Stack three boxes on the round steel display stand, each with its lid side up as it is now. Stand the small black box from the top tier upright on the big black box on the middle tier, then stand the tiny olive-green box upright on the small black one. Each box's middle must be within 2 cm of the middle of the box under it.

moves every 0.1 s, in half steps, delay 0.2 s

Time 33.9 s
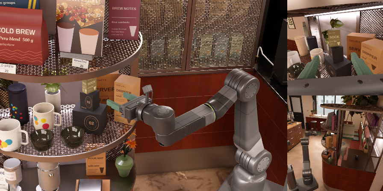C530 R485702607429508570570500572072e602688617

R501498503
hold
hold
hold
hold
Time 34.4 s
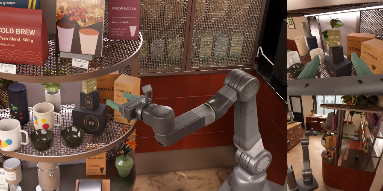C530 R485702607429508570570500572072e602688617

done
